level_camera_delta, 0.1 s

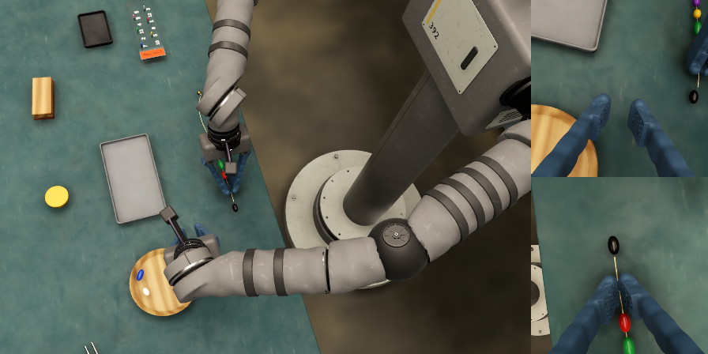R 40 1187 477, 11 94 -32, -95 0 -33, 0. L -37 1154 353, -6 84 54, 94 -14 32, 20. Camera 1203, 9 92 39, 99 -10 0

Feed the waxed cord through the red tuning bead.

R499500499507501502500 L500500500
